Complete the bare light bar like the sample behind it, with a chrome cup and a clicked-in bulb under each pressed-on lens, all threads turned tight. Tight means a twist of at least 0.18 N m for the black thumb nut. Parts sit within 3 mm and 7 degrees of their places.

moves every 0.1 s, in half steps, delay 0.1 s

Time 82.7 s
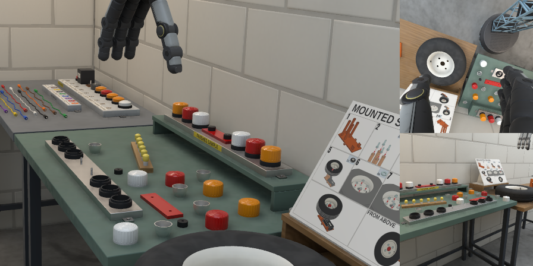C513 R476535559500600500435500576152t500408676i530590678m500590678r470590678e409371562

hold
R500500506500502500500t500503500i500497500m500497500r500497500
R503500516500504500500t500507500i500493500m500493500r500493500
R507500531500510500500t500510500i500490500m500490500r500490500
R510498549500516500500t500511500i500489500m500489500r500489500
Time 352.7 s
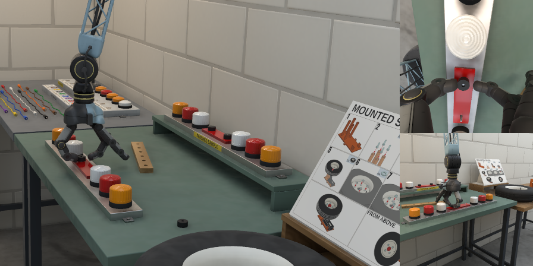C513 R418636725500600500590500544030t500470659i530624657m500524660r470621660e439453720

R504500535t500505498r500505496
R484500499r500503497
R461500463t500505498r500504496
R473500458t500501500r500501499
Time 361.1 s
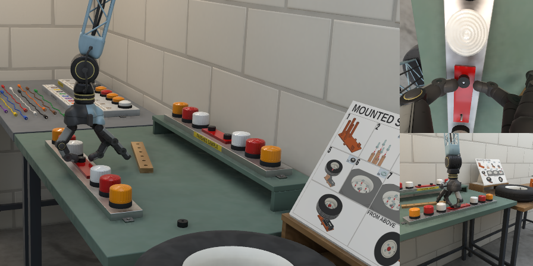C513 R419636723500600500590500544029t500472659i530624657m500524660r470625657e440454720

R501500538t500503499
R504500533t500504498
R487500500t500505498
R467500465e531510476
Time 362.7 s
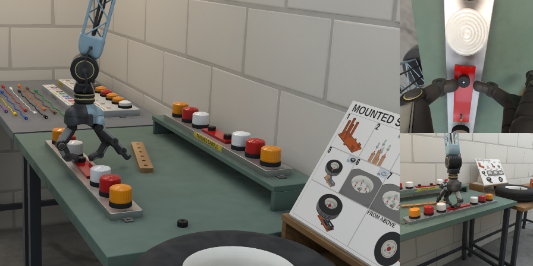C513 R418636724500600500590501544029t500471658i530624657m500524660r470625657e439453721

R500500540
R508500536t500504499
R507500523t500505499
Rt500504499
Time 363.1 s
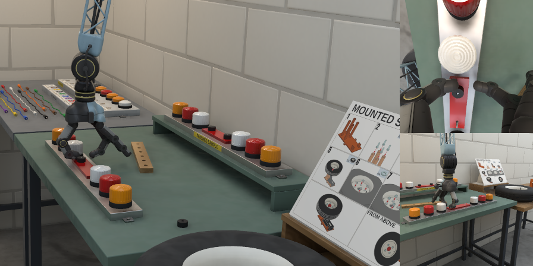C513 R419636731500600500590500544028t500473658i530624657m500524660r470625657e433452726

Rt500501500
hold
R499500497501500498500t500499500
R484500491505500491500
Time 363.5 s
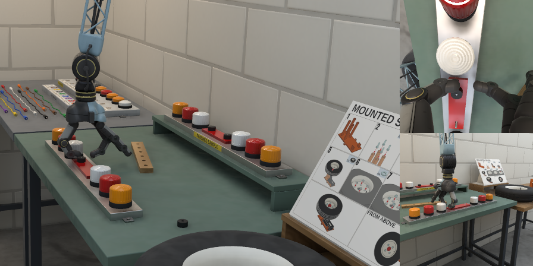C513 R419636731500600500590500544026t500474658i530624657m500524660r470625657e433453726

R469498484507498485500
R476498482505486489500
R493498483503474497500
R503500484502468501500
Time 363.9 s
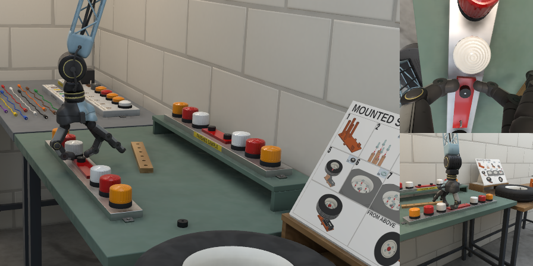C513 R415636728508600504586492550027t500474658i530624657m500524660r470625657e436455723

R507500483500468500500
R507500485500470500500
R504500489500468500500
R505500491500468500500
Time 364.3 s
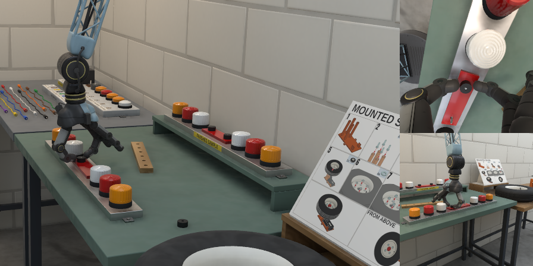C513 R416636725506600506572491569027t500474658i530624657m500524660r470625657e438455722

R506498494500468500500
R506498494500470500500e503496497
R504500495500470500500e503500497
R503502497500468500500
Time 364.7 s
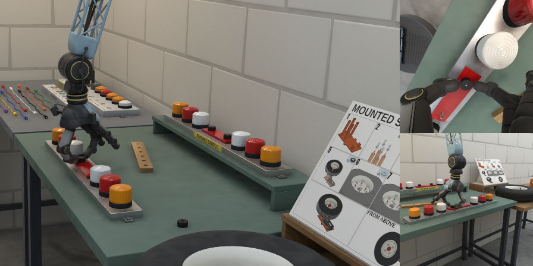C513 R417636723505600507553491585027t500474658i530624657m500524660r470625657e438454722

R502502501500470500500
R500502500500482500500
hold
hold
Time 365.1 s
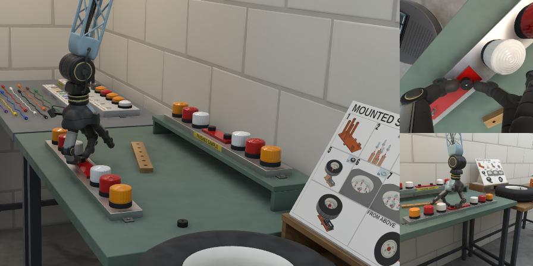C513 R417636723503600508537491593027t500474658i530624657m500524660r470625657e437454722

hold
hold
R500500500500502500500t500503500m500496500
R502500501499504502500t500505500m500495500
Rm500495500
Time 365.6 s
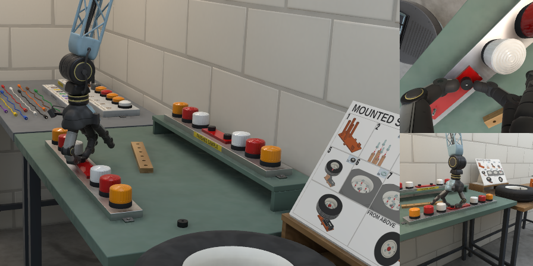C513 R417636723503600508538491592025t500475658i530624657m500523660r470625657e437454722

R500500500500504500500t500499500m500499500
Rt500506496i500497503m500487493r500497503
R500502500500504500500t500514492i500494505m500476485r500493506
R500500500500514500500t500520488i500493506m500468478r500493506
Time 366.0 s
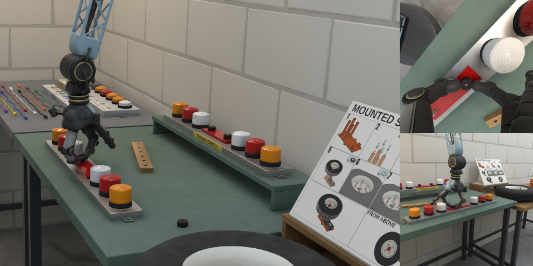C513 R417636723503600508540491591020t500477657i530623658m500520660r470624658e437454722

R500498500500524500500i500492506m500470480r500492506
R500500500500532500500t500521488i500492506m500469480r500492506
R498500499500536500500i500492506m500469481r500492506
R500500500501536498500i500492505r500492505
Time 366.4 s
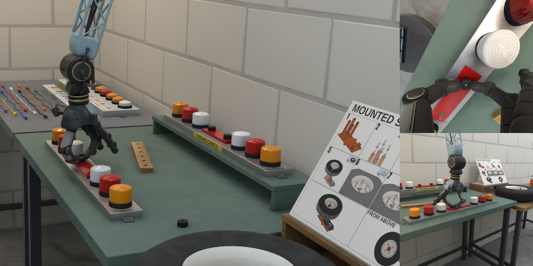C513 R418636723505600507557492582018t500477657i530614665m500519659r470614665e438454722

R500500500501536498500i500492505m500470481r500492505
R500500500500536500500t500520489i500492505m500470482r500492505
R500500500500536500500t500519489i500492505m500472483r500492505
R500500500500538500500t500518489i500492505r500492505
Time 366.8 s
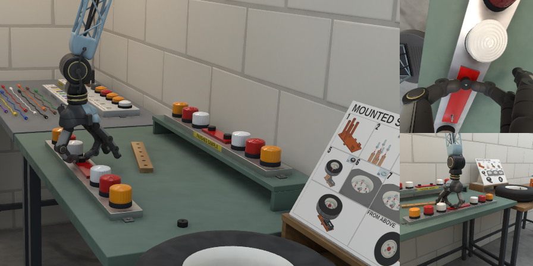C513 R418636723506600505577492563018t500478658i530605671m500519659r470605671e439455721

R500500500502536501500t500518490i500493504m500473484r500494503e521508481
R500500500502526501500t500517490m500474485
R500500500501518498500
R499502502501514498500r500498500
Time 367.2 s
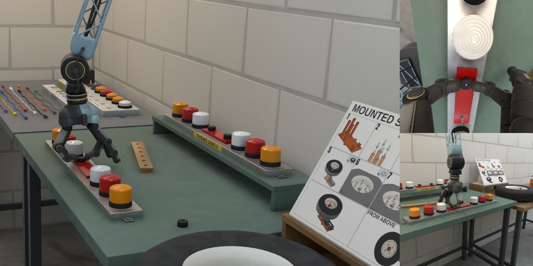C513 R418636723508600503590492543018t500477658i530597676m500519659r470597675e442456719

R499502502500512500500m500475486r500498501
R500500500500498500500r500497501
hold
hold
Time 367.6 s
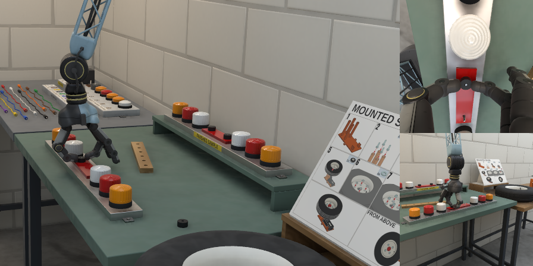C513 R417636723508600503590492543018t500477658i530597676m500519659r470595676e442456719

hold
hold
R500500500502516501500
R501502498502528501500
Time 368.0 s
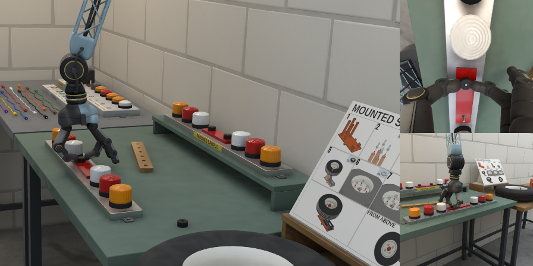C513 R417636723508600503591491541018t500477658i530597676m500519659r470594677e442456719

R503502499502520501500
hold
R502502501500504500500
Rm500476487
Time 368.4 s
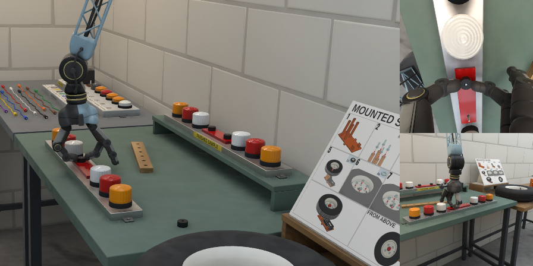C513 R417636723508600503595492531018t500477658i530597676m500519659r470594677e444456716

hold
hold
R500500500500500500500
hold
hold
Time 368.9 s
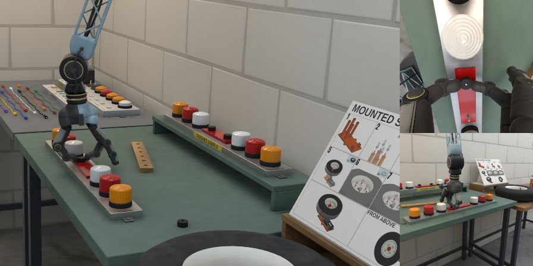C513 R417636723508600503594492532018t500477658i530597676m500519659r470594677e444456717

hold
R500500500500504500500t500510494m500485493
R502502501501506498500t500502499m500497499
R502502501503506499500t500499500m500499500
R500502500502506501500m500501500
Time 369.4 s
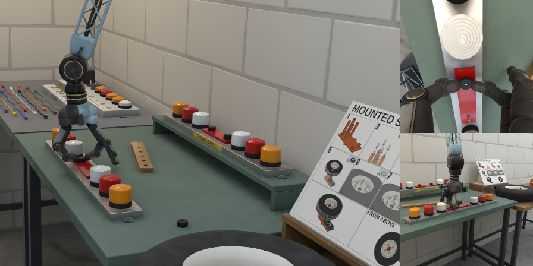C513 R418636723508600503595491530020t500477658i530597676m500520660r470594677e444456716

Rt500499500
R500502500500504500500t500499500
R500500500500504500500t500496500m500503500
Rt500492501i500512493m500508500r500514493
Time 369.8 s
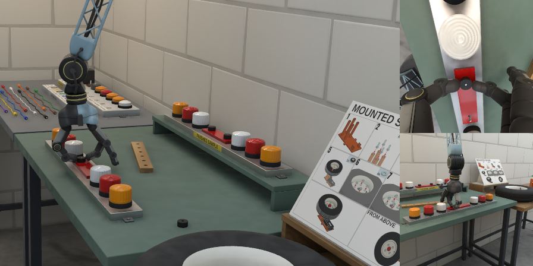C513 R418636723508600503596491527023t500475658i530597676m500521660r470594677e445457715

R500490500500502500500t500491501i500520488m500510500r500517491
R501476498t500495500i500520487m500506500r500517490
R506458494t500499499i500514490m500502500r500516489
R513446485499498502500i500506495r500514490
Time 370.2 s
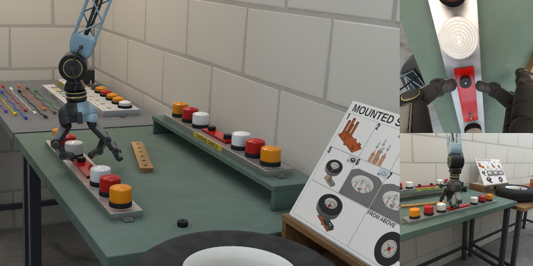C513 R418634723508600503596491526039t500468658i530615666m500530660r470609669e445454715

R531446461499496502500t500501500i500509492r500511492
R549454438499496502500i500509492r500506495
R560468422499496502500r500503497
R566482416499496502500i500505496
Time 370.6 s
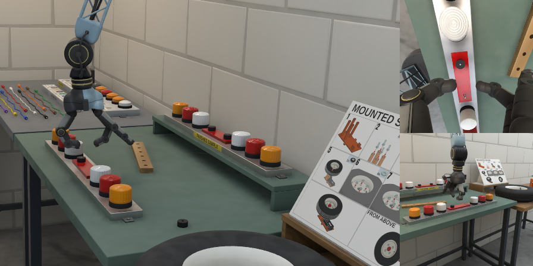C513 R424623715507600503596492528038t500468658i530620661m500529660r470623658e450443708

R567492414497496503500i500504496r500504497e555488417
R569496415497496503500i500502498e551490415
R569498415499496502500r500503497e545492418
R567500412499496502500r500501499e540494418
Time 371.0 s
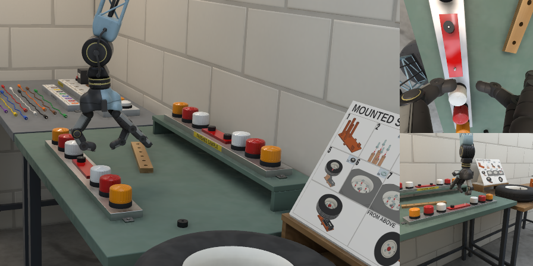C513 R439620697505600502595494531038t500469658i530625657m500529660r470624658e462439689

R567500414499496502500
R567500414499496502500
R567500412499496502500
R567500412497496501500
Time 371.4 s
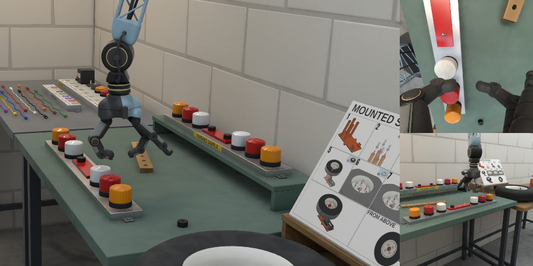C513 R454620678504600502594496535038t500469658i530625657m500529660r470625657e471437671

R567500414497496501500
R568500416499496502500
R569500415499496502500
R567498412497496501500
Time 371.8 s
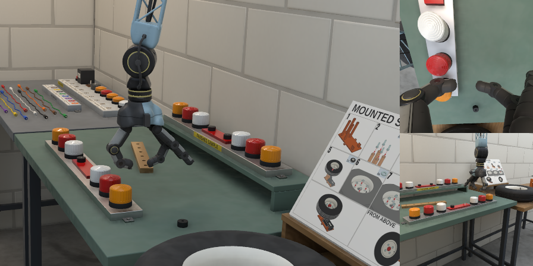C513 R469620659502600501593497538038t500469658i530625657m500529660r470625657e475436654

R567500414497496501500
R566502416499496502500
R563508419499496502500
R560512422500496500500
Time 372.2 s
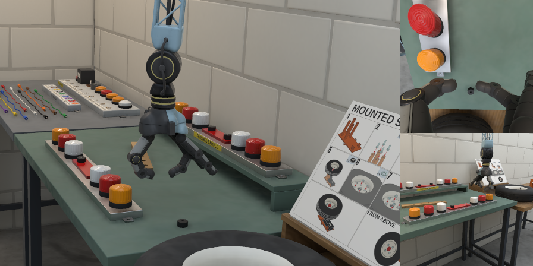C513 R483620640501600501591499541038t500469658i530625657m500529660r470625657e478436638

R551518436
R539524449500498500500
R525532466
R516534482498500499500
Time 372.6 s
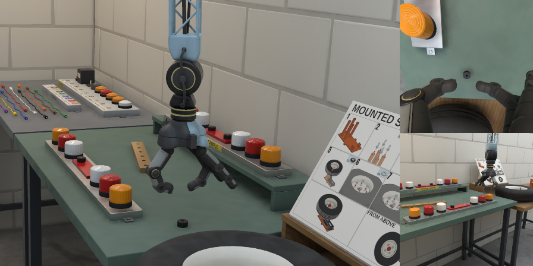C513 R495624626500600501590500543038t500469658i530625657m500529660r470625657e479441625

R504530495
R500520500
R500510500
hold
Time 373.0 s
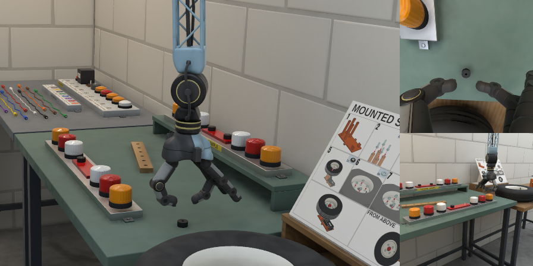C513 R497631624500600500590500543038t500469658i530625657m500529660r470625657e480447624

R500500500
hold
hold
R500508500
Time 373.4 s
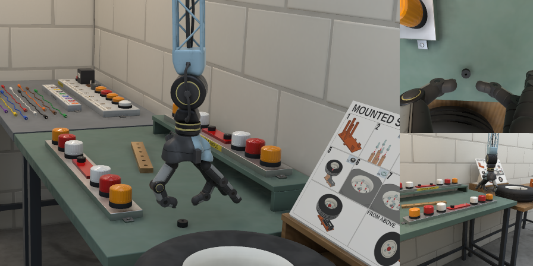C513 R497631624500600500590500543038t500469658i530625657m500529660r470625657e480448624

R499520502
R497534501500498500500
R497542501
R500540500
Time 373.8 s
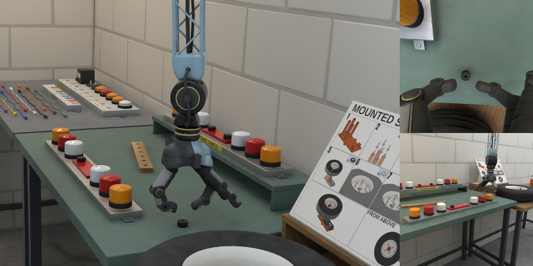C513 R497635624500600500590500544038t500469658i530625657m500529660r470625657e481452624

R500532500
R500522500
R498514499
R500506500
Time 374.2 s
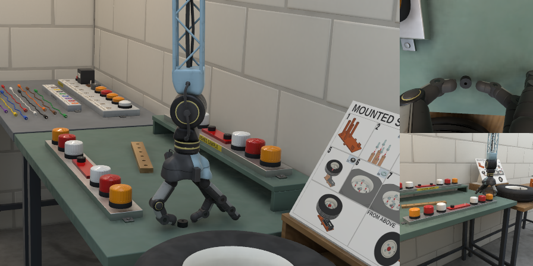C513 R497643624500600500590500544038t500469658i530625657m500529660r470625657e481459624

hold
hold
Rt500502500m500499500
R500500500500502500500t500505500m500495500
R500500500500504500500t500509500m500492500
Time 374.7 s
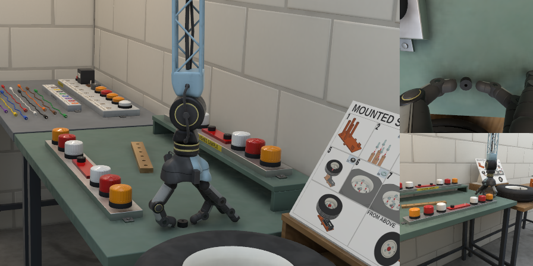C513 R497644624500600500590500544036t500469658i530625657m500529660r470625657e482460624

Rt500503500m500497500
R500498500500502500500t500501499i500497502m500498499r500497502
R500498500500504500500t500498500i500499500m500499500r500499500
R500500500t500502500i500501499m500495500r500501500
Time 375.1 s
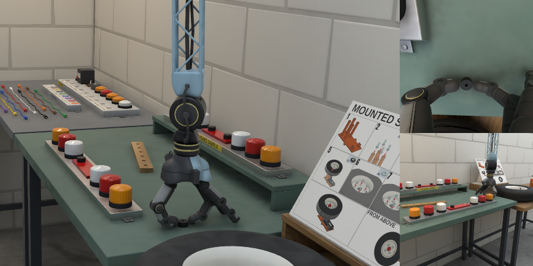C513 R497643624500600500591500541027t500474658i530622658m500524659r470623658e482460624

R500500500500502500500t500503501m500496501
R500500500500502500500t500505500m500496500
R500498500501502498500t500500499i500500501m500499499
R500490500t500501499i500496504m500496498r500496504
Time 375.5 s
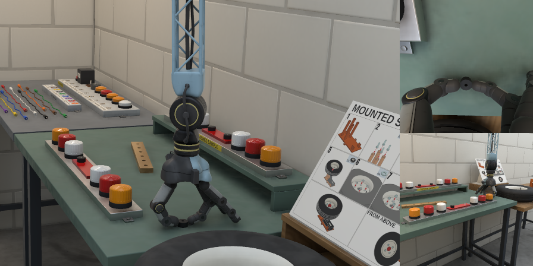C513 R497643624500600500592500540022t500476658i530625656m500521660r470625656e482460624

R497478501500500500500t500502498i500493506m500494497r500493506
R494460505499496502500i500490508r500493506
R491444510499494502500t500504498i500490508r500492506
R480432525500490500500i500493505m500495498r500492506
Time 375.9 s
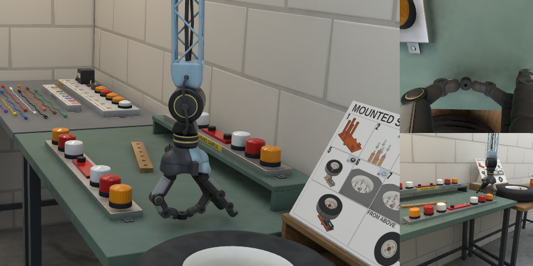C513 R496637624500600500591500541022t500475658i530614666m500520659r470619662e481455624

R462432542500488500500i500497502r500492506
R445446560500486500500i500498501r500492505
R436462572499486502500i500497502r500492505
R429478579499486502500i500495503r500492505
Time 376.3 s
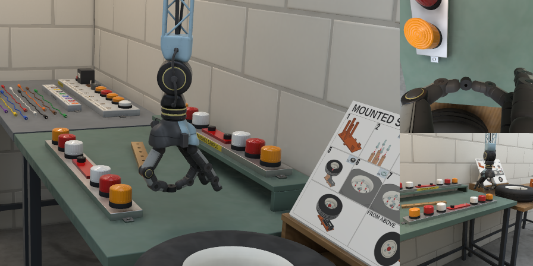C513 R485623637501600500586499551021t500476657i530609670m500520659r470608669e479439636

R431488581500486500500r500492505
R428496582500486500500r500492504
R428500582499486502500i500497501e486502579
R429502580499484502500e483504581
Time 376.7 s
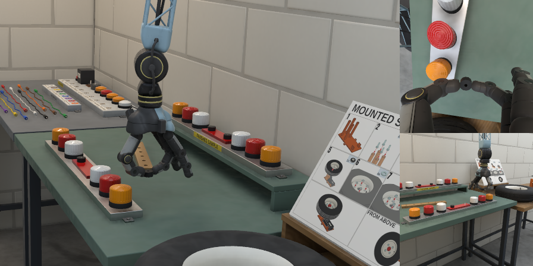C513 R471621652501600500581499559021t500476657i530604672m500520659r470600674e476437650

R429500580499484502500i500497502r500496502e477508587
R426500582500486500500i500495502e473504592
R426500582502486501500e469504593
R429500580502486501500i500498501e461506597
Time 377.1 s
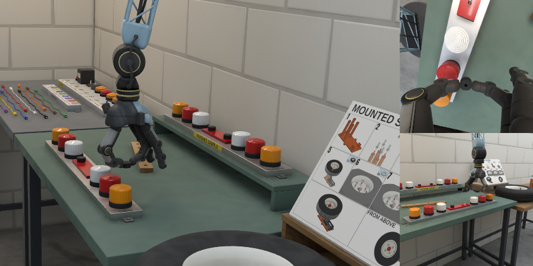C513 R453622672500600500573500568021t500476657i530598675m500520659r470595676e470438674

R429502580500486500500i500496501e455508597
R432502577499486502500e453506590
R438502571500488500500e453506582
R446504561500490500500e457506570
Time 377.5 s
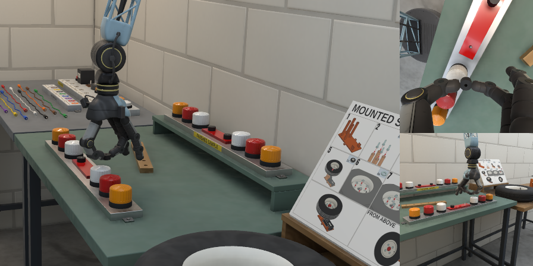C513 R440622687500600500566500575021t500476657i530594676m500520659r470595677e462439690

R455506551500492500500e464506556
R467514538e475516538
R480520523e486522525
R491522510
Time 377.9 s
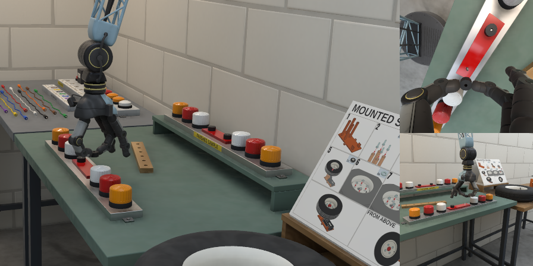C513 R431624697500600500563500578021t500476657i530594676m500520659r470595677e454441703

R497518501
R500510500
hold
hold
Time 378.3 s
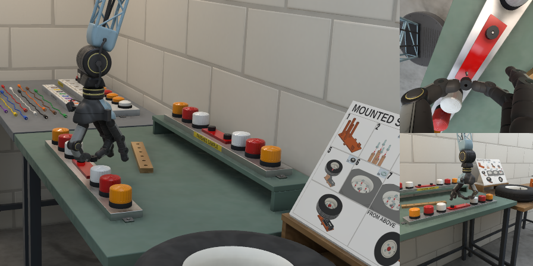C513 R430628698500600500563500578021t500476657i530594676m500520659r470595677e453445705

hold
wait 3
R499506502
R496512505499500502500
R496518505497500503500
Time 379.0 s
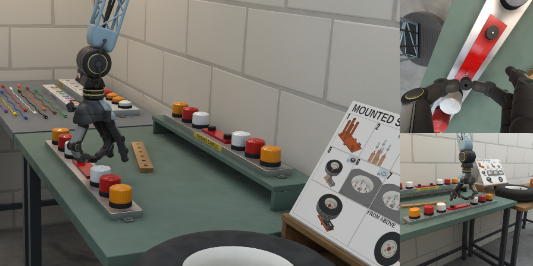C513 R430628698500600500563500578021t500476657i530594676m500520659r470595677e453446704

R496520505
R497520503
R500520500
R501518498
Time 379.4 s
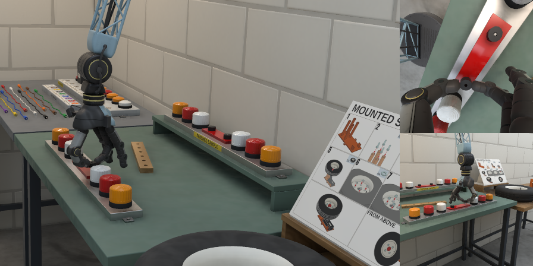C513 R429633699499600499563502578021t500476657i530594676m500520659r470595677e452451707

R500512500
hold
R500502500500502500500
R500500500500510500500
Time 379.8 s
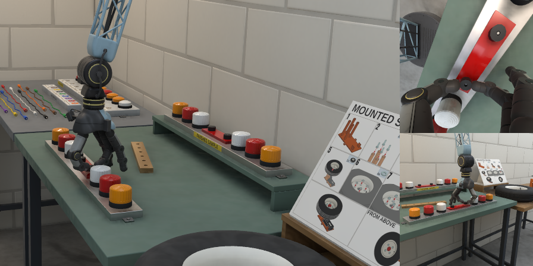C513 R429635699499600499563502578021t500476657i530594676m500520659r470595677e452453707

R500500500500518500500
R501500498500522500500
R501498498500524500500
R501498498500528500500
